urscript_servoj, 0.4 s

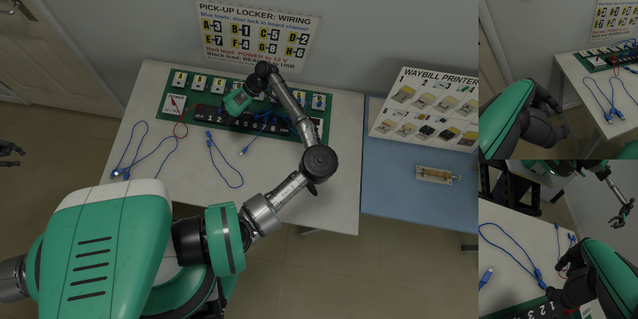R joints 114 67 -104 86 142 -92 -106, 461 -285 172, 6 21 -98, -53 84 15, 18, tips 15 24 125, 15 69 126, 6 44 74, -10 41 66, -21 39 59. L joints 75 98 -63 88 144 -74 -26, 424 431 215, -19 -58 -79, -92 38 -5, 9, tips 15 -29 124, 15 -64 126, 7 -43 74, -10 -40 66, -21 -39 59. Torso joints 207. Base. Camera 12 -231 1061, 31 -6 -95, -17 -98 0
servoj([1.9891, 1.1716, -1.8165, 1.4978, 2.4767, -1.6124, -1.8484]) # right
rq_move(208) # right
set_thumb([0.015, 0.024, 0.125]) # right
set_index([0.015, 0.069, 0.126]) # right
set_middle([0.006, 0.044, 0.074]) # right
set_ring([-0.010, 0.041, 0.066]) # right
set_little([-0.021, 0.039, 0.059]) # right
servoj([1.3103, 1.7139, -1.1073, 1.5435, 2.5106, -1.2976, -0.4479]) # left
rq_move(231) # left
set_thumb([0.015, -0.029, 0.124]) # left
set_index([0.015, -0.064, 0.126]) # left
set_middle([0.007, -0.043, 0.074]) # left
set_ring([-0.010, -0.040, 0.066]) # left
set_little([-0.021, -0.039, 0.059]) # left
set_torso([0.207])
set_base([0.000, 0.000, 0.0000])

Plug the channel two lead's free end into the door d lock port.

servoj([1.9163, 1.3283, -1.8289, 1.4983, 2.6059, -1.4927, -1.4800]) # right
set_index([0.015, 0.070, 0.126]) # right
set_little([-0.021, 0.039, 0.058]) # right
rq_move(230) # left
set_index([0.016, -0.064, 0.126]) # left
set_base([0.000, 0.000, -0.0001])
